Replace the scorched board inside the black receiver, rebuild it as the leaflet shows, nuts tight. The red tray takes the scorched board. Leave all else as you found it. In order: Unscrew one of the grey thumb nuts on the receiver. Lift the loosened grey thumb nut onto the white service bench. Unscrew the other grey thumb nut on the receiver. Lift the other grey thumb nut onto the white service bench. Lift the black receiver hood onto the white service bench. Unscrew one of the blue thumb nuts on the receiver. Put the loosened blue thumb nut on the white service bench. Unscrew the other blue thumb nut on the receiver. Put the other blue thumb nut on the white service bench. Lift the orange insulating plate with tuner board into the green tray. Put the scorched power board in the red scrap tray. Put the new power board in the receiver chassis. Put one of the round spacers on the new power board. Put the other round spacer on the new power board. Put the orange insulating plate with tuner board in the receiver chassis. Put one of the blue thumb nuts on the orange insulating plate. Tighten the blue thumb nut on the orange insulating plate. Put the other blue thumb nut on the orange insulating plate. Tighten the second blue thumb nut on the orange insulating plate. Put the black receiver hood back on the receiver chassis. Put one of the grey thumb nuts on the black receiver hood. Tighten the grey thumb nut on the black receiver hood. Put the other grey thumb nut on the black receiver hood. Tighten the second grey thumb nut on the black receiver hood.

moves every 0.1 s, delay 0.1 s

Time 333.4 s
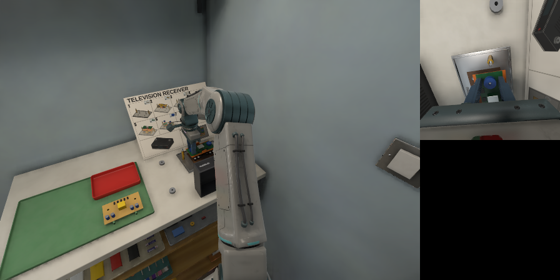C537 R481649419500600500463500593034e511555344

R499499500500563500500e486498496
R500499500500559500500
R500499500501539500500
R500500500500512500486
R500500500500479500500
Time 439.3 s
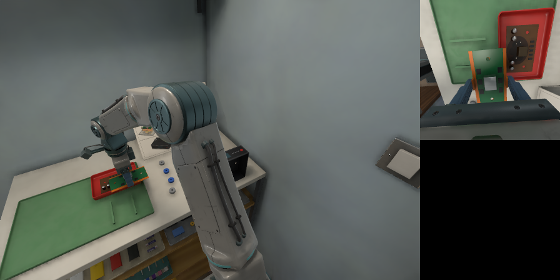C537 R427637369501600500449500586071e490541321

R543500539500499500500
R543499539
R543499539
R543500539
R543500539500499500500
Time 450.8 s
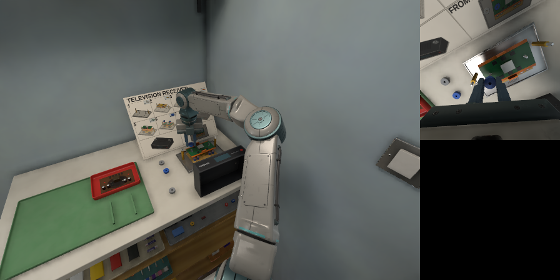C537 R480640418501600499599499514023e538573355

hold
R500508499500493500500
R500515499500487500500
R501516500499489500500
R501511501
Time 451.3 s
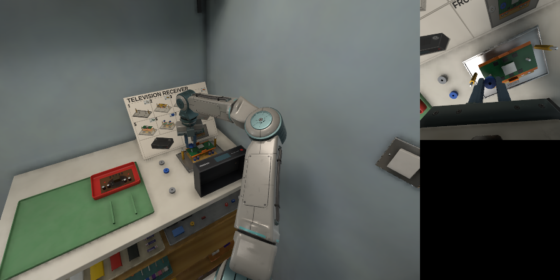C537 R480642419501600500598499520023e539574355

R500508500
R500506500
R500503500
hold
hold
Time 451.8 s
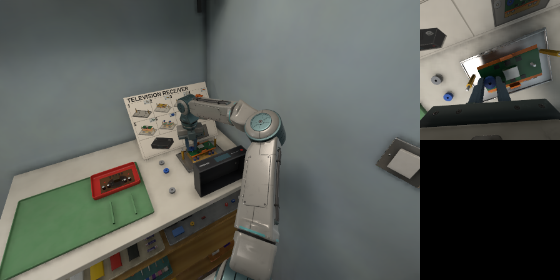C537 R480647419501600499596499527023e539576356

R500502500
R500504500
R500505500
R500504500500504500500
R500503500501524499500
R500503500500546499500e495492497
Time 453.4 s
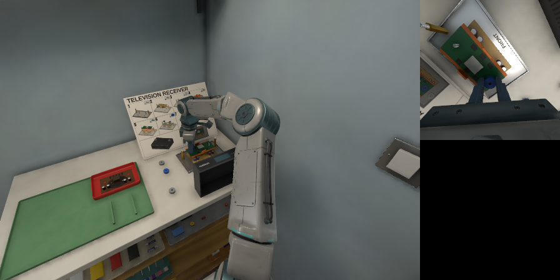C537 R480648419500600499483499401023e529565352

R500503500500563500500
R500503500500563500500e485491495
R500503500500563500500
R500503500500563500500
R500503501500563500500
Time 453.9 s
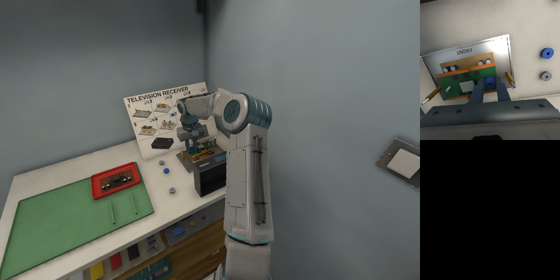C537 R480648419500600500405500468023e522559348

R500503501500563500500e485494495
R500503501501563500500
R500503500501563500500
R500502500500563500500e484495495
R501502500500563500500
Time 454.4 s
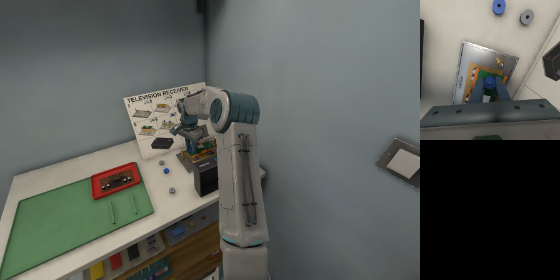C537 R480648419500600500427500568023e514556345

R501502500500564500500
R501502500500564500500
R501502500500563500500e485498496
R501502500500559500500
R500502500500539500500
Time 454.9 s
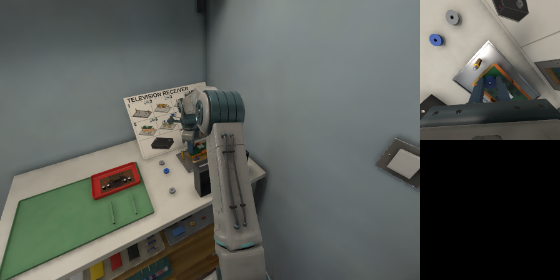C537 R480648419500600500525500597023e506554343

R500502500500517500500
R500502500500504500500
hold
hold
R501502500500476500511
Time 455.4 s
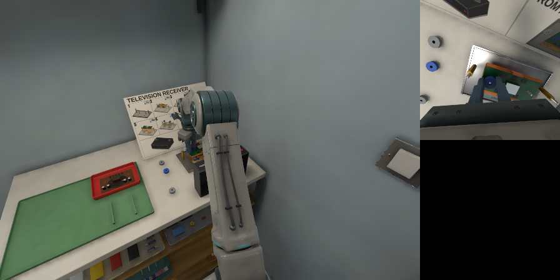C537 R480648419500600500557500582023e503554342

R501502500500452500500
R501502500500438500500e518503505
R500500500500438500500
R500499500500438500500
R500499500500438500500e518504506
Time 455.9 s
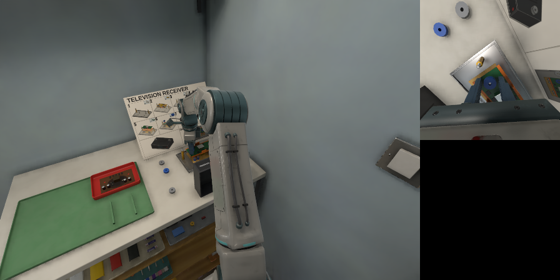C537 R480648419500600500487500599034e509554344

R500500500500438500500
R500501500500438500500
R500500500500438499500
R500500500500438499500e517508506
R500500500499437500500
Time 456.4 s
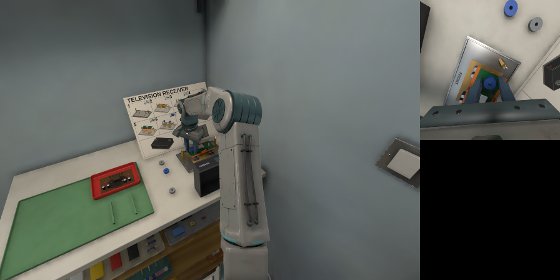C537 R480649419500600500411500546034e517557346

R500500500499438500500
R499499500500438500500
R500500499500438500500e516509507
R501501500500437500500
R501501500500438500500
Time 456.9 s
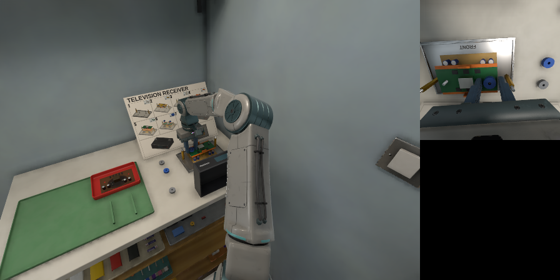C537 R480648419500600500424500435034e525561349

R499500500500438499500e514513507
R499500500500438499500
R500500500499437500500
R500500499499438500500
R500500500500438500500e513514506
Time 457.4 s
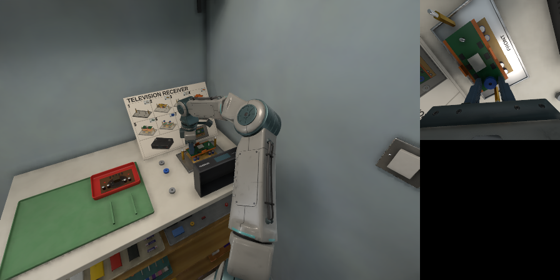C537 R480649419501600500510500401034e532567352

R500500500500438500500
R500500500500438500500
R500500500500438500500e510514506
R500500500500437500500
R500500500500441500500
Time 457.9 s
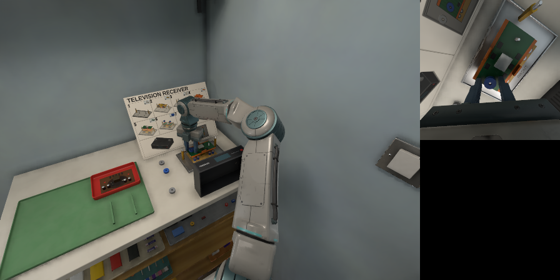C537 R480648419501600500592499461034e537574355

R500500500500461500500
R499500500500488500486
R500500500500521500500e498498499
R500499500500546500500
R500499500500560500500
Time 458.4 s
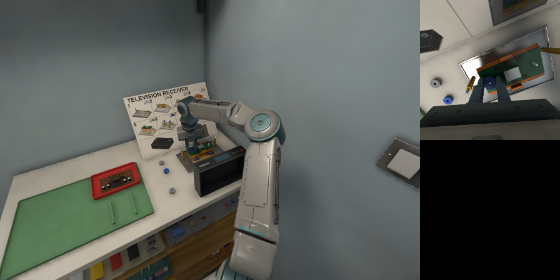C537 R480649419501600500599499516023e539576356

R500499500500563500500e491486495
R500499500500563500496
R500499500500562500500
R500499500501562500500e489486494
R500499500501562500500
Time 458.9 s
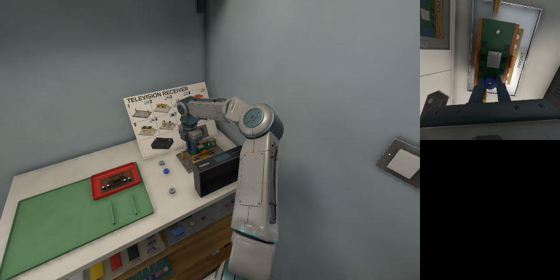C537 R480649419501600499571499430023e534570354

R500499500500563500500
R500499500500563500500
R500499500501562500500e487489494
R500499500501562500500
R500499500500562500500
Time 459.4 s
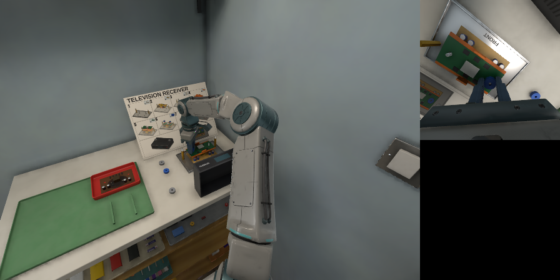C537 R480649419500600499462500408023e528564351

R500499500500563500500
R500499500501562500500e485490494
R500499501501562500500
R500499501500562500500
R500499501500563500500
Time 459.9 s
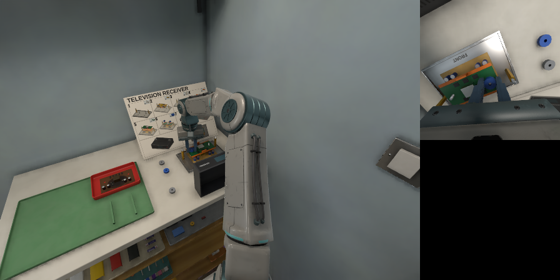C537 R480649419500600500401500489023e521559348

R500499501501563500500e485493494
R500499501501562500500
R500499500501562500500
R501499500501562500500
R501499500500563500500e485496495
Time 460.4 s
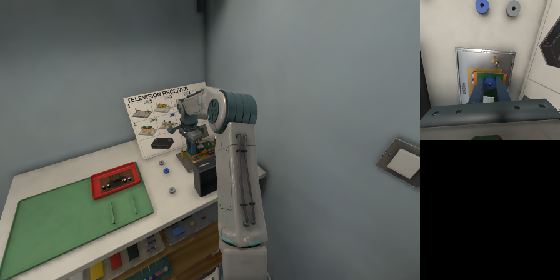C537 R480648419500600500443500582023e512555345

R501499500500562500500
R501499500501562500500
R501499500501558500500
R501498500500539500500
hold
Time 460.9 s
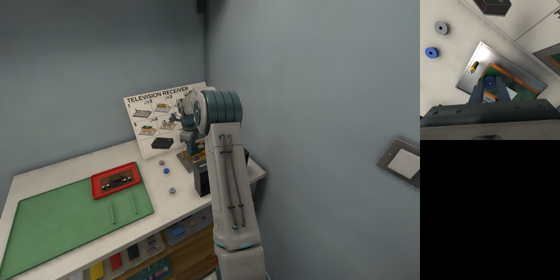C537 R480649419500600500544500590023e504554342

R501498500500503499500
hold
hold
hold
R501499500500476500511e510500502
R501499500500452500500
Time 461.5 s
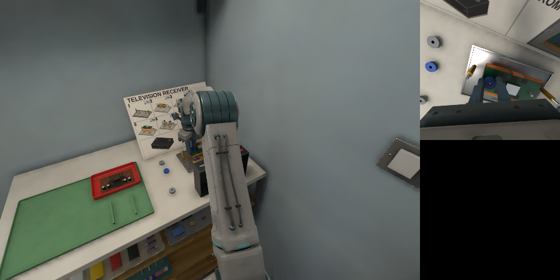C537 R480648419501600500557500582023e503554342

R501499500500438500500
R499500499500438499500
R499500499500438500500e517504505
R500500500500438500500
R500500500499438500500
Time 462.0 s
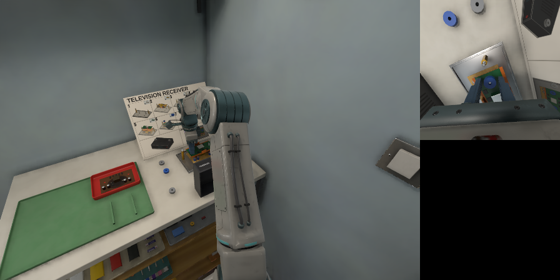C537 R480648419501600500466500594034e510555344

R499500500499438499500e517507507
R500500500500437500500
R501501500500437500500
R500501499500438500500
R499500500499438499500e516510507
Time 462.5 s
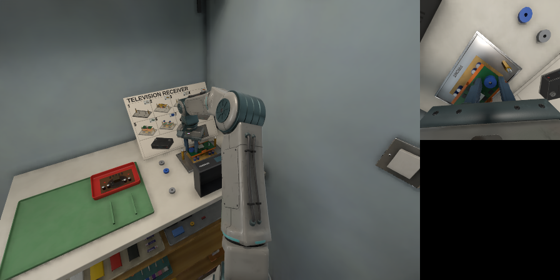C537 R480648419500600500401500515034e519558347

R500500500500438500500
R501500500500438500500
R500500500500438500500
R500500500499438499500e514513507
R500501500499438499500
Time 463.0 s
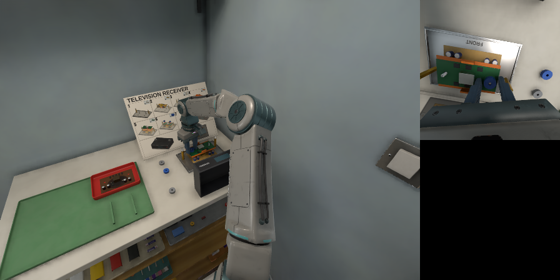C537 R480648419500600500439500420034e527562350

R500501500500438500500
R499500500500437500500e514512506
R500500500500437500500
R500500500500438500500
R500500500500438500500e512514506
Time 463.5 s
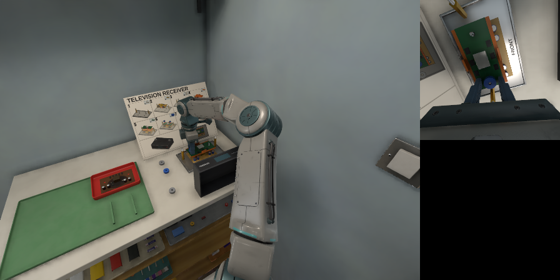C537 R480649419501600500542499409034e533569353

R500500499500438500500
R500500500499438499500
R500500500500438499500e509515506
R499500500500441500500
R501501500500461500500
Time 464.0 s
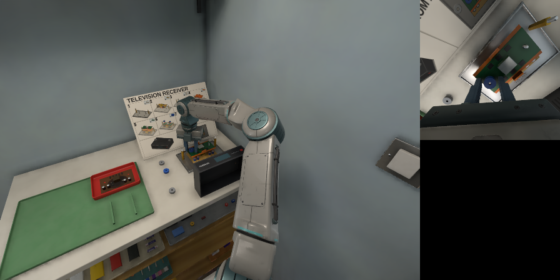C537 R480649419502600500600498493034e538575356

R500500500500488500486
R499500499500521500500
R500500500500546500500
R500500500500560500500e492488495
R500500500500563500496
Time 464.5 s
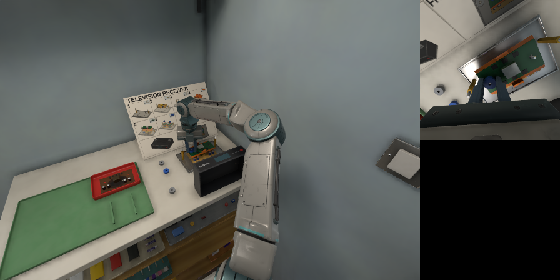C537 R480649419501600500600499508024e538575356

R500500500500562500500
R500500500501562500500e490487494
R500500500501562500500
R500500500501563500500
R500499500501563500500
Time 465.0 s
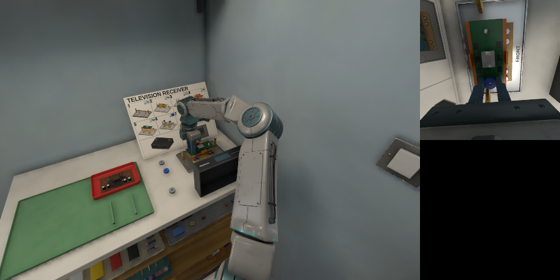C537 R480649419501600499545499411023e533569353

R500499500501562500500e488487494
R500499500501562500500
R500499500501562500500
R500499500501563500500
R500499500500563500500e486490494
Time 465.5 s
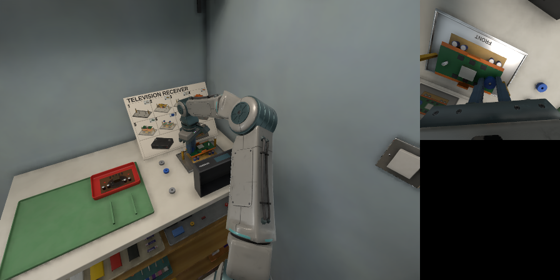C537 R480649419501600499443500418023e527563350

R500499500500562500500
R500499500500562500500
R500499500501562500500e485492494
R500499500501562500500
R500499500501562500500
